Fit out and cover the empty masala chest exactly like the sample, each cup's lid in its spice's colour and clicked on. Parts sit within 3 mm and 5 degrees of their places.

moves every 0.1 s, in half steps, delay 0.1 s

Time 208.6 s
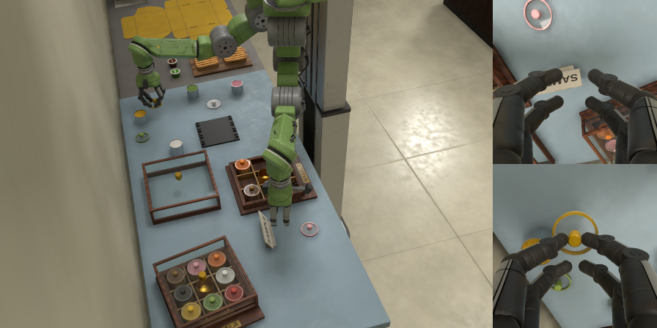C544 R383831679500600500600500494013t518486647i518515647m482512646r482489646e458776695 L504814510499600500490500400028t519522647i518478647m482479647r482521647e513766585

R440494475
R452494478t500502499m500499500r500501500
R471496486t500503499i500496499m500498499r500502499
R490498495t500504499i500495499m500497499r500503499
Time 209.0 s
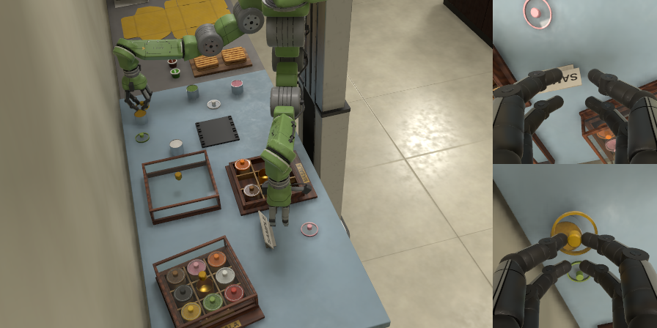C544 R370830673501600500600499494013t518485647i518515647m482512646r482488646e444771691 L504814509500600500490500400028t519522647i518478647m482479647r482521647e513766585

hold
Rt500503499
Rt500502499i500496498m500500501r500499500
R500504500i500497499m500501501
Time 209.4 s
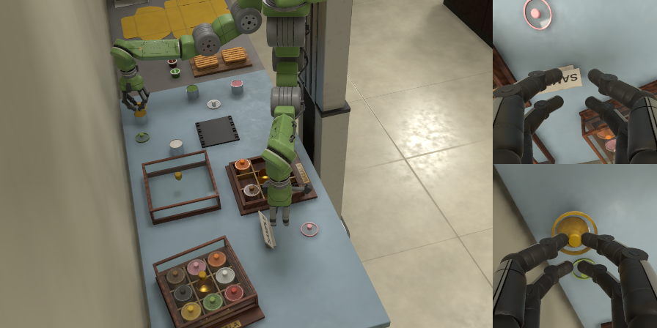C544 R369830673500600500600500494012t518486647i518514647m482510645r482490645e444771691 L504814510499600500490500400028t519522647i518478647m482479647r482521647e513766585

R498514494
R495522490t500502500i500498500m500502500r500499501
R498524494500500498500r500499501
R500522498t500507497i500490496m500494497r500506497
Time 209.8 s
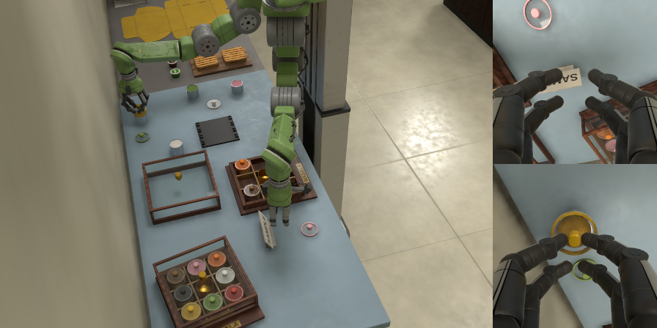C544 R368833672500600500600500494013t518486647i518515647m482511646r482489645e443771690 L504814510500600500490500400028t519522647i518478647m482479647r482521647e513766585

R502524500t500516492i500476488m500480490r500520490
R502526502t500525486i500464478m500468481r500531480
R502526502t500527484i500461474m500469479r500531479
R504528504t500528484i500459473m500469478r500531478
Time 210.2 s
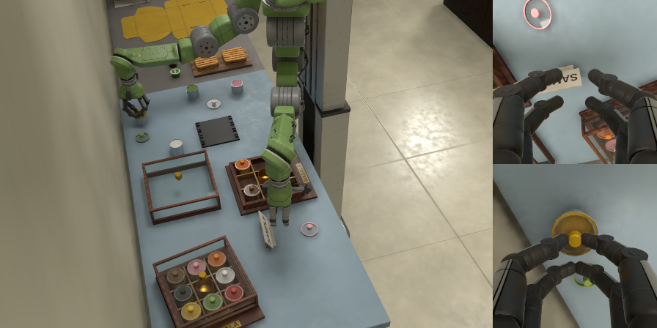C544 R368838671501600500600499494009t518488646i518513646m482505643r482495643e442772690 L504814510499600500490500400028t519522647i518478647m482479647r482521647e513766585

R504528504t500529483i500458472m500467477r500533477
R504520504t500530482i500457471m500466475r500534476
R504506504498500498500
R504490504r500533475
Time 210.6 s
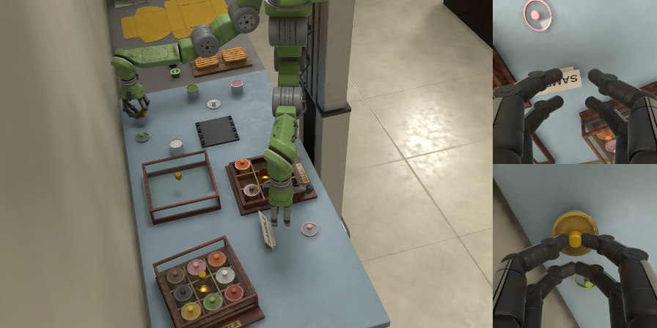C544 R368838671500600501600500494009t518488645i518513645m482505643r482496643e442772689 L505814509499600500490500400028t519522647i518478647m482479647r482521647e513766585

R504478504
R504470502
Rt500529482i500458471m500467476r500532476
R504492502
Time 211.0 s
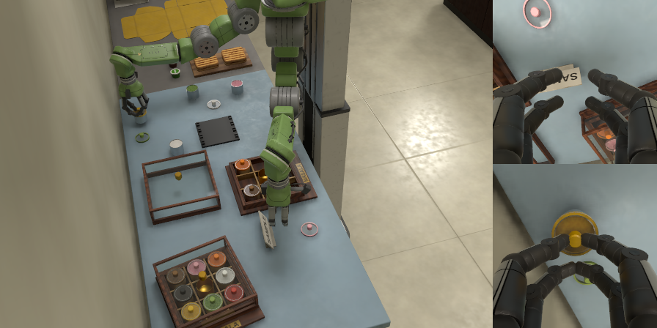C544 R368835671501600500600499494009t518488645i518513646m482505643r482496643e443772690 L504814510500600500490500400028t519522647i518478647m482479647r482521647e513766585

hold
hold
hold
hold
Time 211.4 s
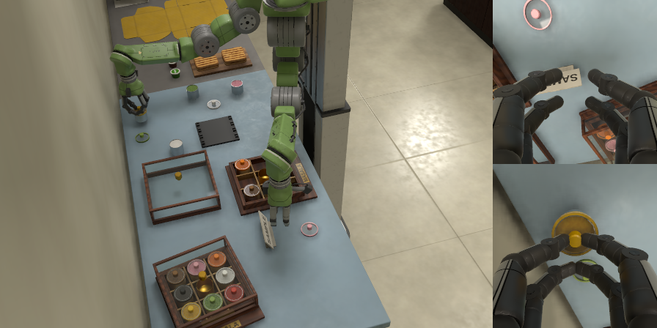C544 R368834671501600500600499494009t518488645i518513646m482505643r482496643e443771690 L504814509499600500490500400028t519522647i518478647m482479647r482521647e513766585

hold
R504476502
R502454502
R502434502
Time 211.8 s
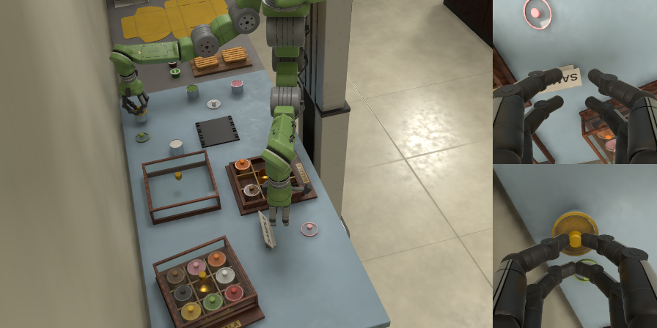C544 R368833671501600500600499494009t518488645i518513646m482505643r482496643e443771690 L504814510500600500490500400028t519522647i518478647m482479647r482521647e513766585

R502426502
R500438502
R500456502500500500500
R502476502
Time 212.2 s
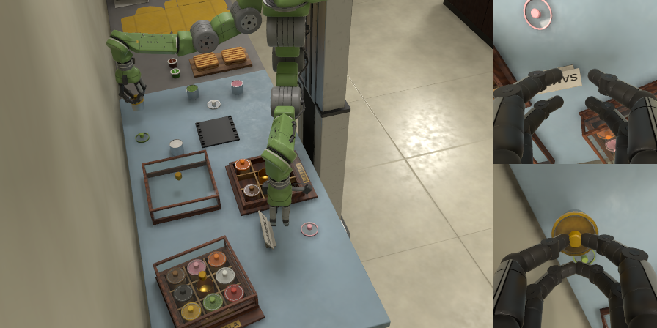C544 R368819671500600500600500494009t518488645i518513646m482505643r482496643e442766690 L504814510500600500490500400028t519522647i518478647m482479647r482521647e513766585

R502492502
hold
hold
hold
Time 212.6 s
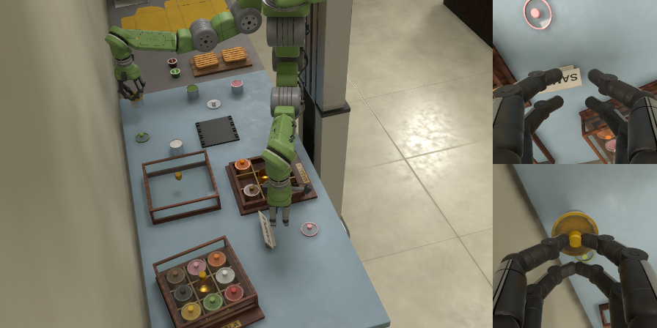C544 R368816671500600500600500494009t518488645i518513646m482505643r482496643e442765690 L504814510500600500490500400028t519522647i518478647m482479647r482521647e513766585

B497505500
B492513500
B487523500
B482532500
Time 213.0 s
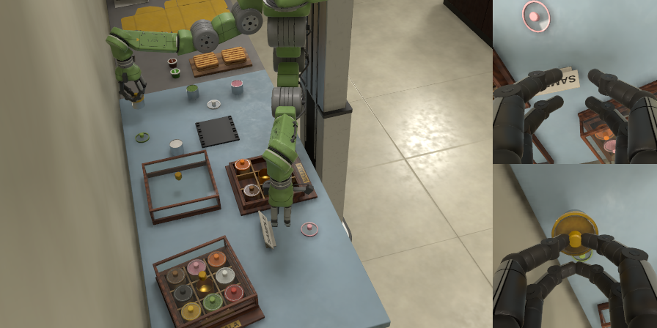C544 R370817669501600499600499494009t518488645i518513646m482505643r482496643e444765688 L506813508500600500490500400028t519522647i518478647m482479647r482521647e515766583

B477540500
Rt500528483 B472546500
B469551500
B468555500
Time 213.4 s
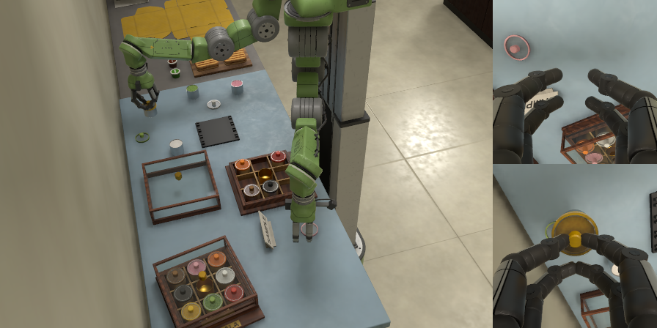C544 R386816653500600500600500494009t518488645i518513646m482505643r482496643e458765674 L522814492500600500490500400028t519522647i518478647m482479647r482521647e529766569

B467556499
B466557499
B467555500
B469553500
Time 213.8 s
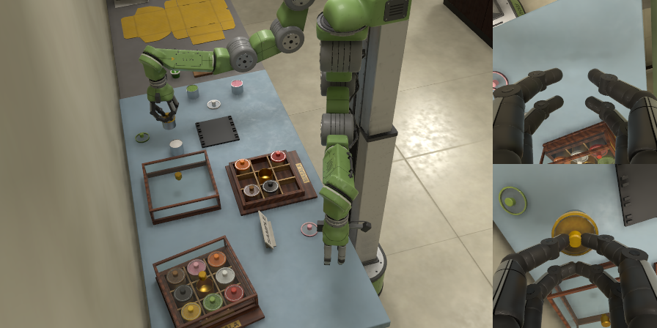C544 R406816633500600500600500494009t518488645i518513646m482505643r482496643e478765654 L542814471500600500490500401028t519522647i518478647m482479647r482521647e549766549

B472548500
B475542500
B480535500
B485527500
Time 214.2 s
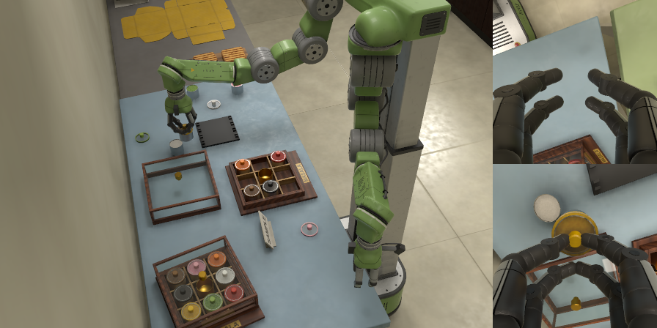C544 R423816616500600500600500494009t518488645i518513646m482505643r482496643e495765637 L559814454499600500490500401028t519522647i518478647m482479647r482521647e566766532

B490517500
B495507500
hold
hold
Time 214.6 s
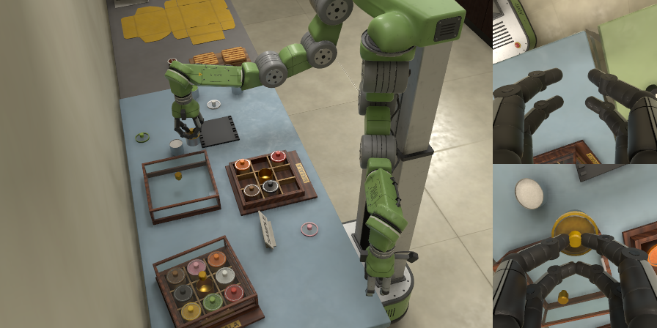C544 R428816611500600500600500494009t518488645i518513646m482505643r482496643e502765630 L564814449499600500490500401028t519522647i518478647m482479647r482521647e573766525

hold
hold
hold
hold
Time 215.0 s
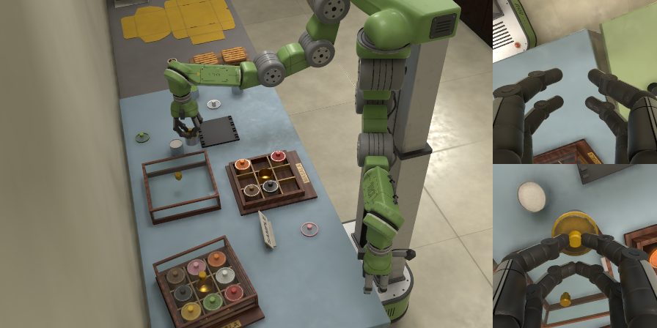C544 R427816612500600499600500494009t518488645i518513646m482505643r482496643e502765630 L563814450500600500490500401028t519522647i518478647m482479647r482521647e572766525

hold
hold
hold
R525500490
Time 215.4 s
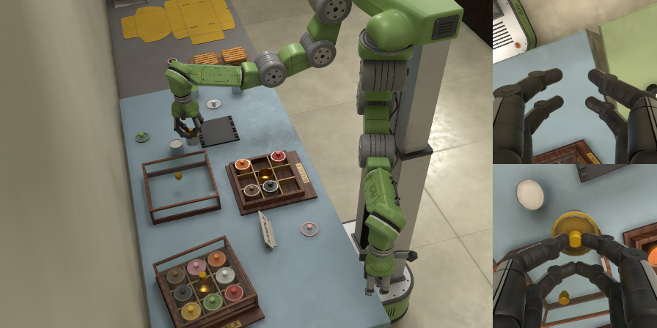C544 R428816611500600500600500494009t518488645i518513646m482505643r482496643e502765630 L564814450499600500490500401028t519522647i518478647m482479647r482521647e573766525

R552498476500498500500
R579498462500496500500
R595496452500496500500
R602498448500496500500
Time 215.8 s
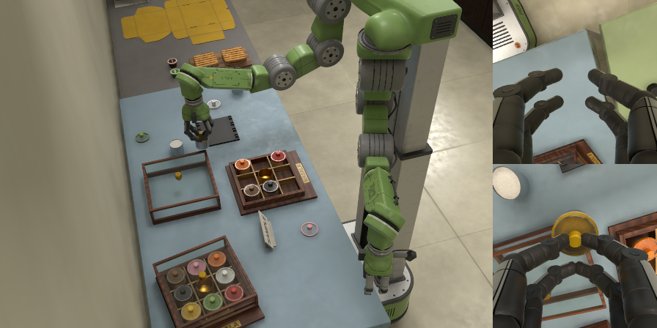C544 R443816604499600500600501496009t518488645i518513646m482505643r482496643e514770629 L563814450500600500490500401028t519522647i518478647m482479647r482521647e573766525

R600500448500496498500
R598500448500494498500
R598500448
R600500448500496498500
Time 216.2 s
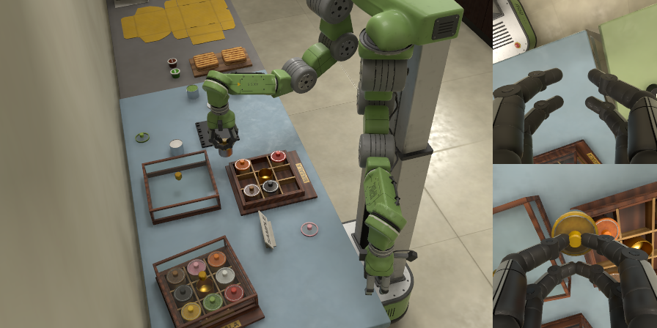C544 R462816593499600500600501499009t518488645i518513646m482505643r482496643e526773629 L564814450500600500490500401028t519522647i518478647m482479647r482521647e573766525

R602500448500496498500
R602500448500496498500
R600500450500496496500
R600500448500494496500
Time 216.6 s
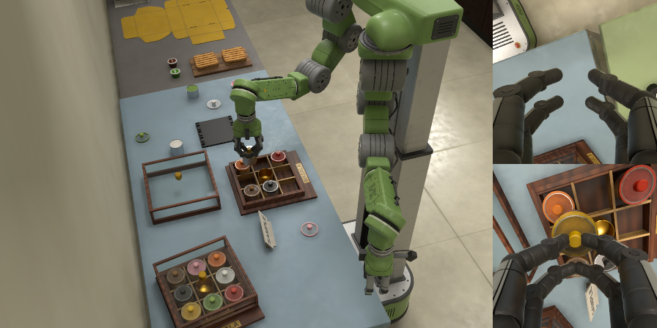C544 R483816581499600500600501502009t518488645i518513646m482505643r482496643e538775631 L564814450500600500490500401028t519522647i518478647m482479647r482521647e572766525

R600502448500494498500
R598502450e524504504
R595502452498496498500e518498501
R575502462498496498500e512500497
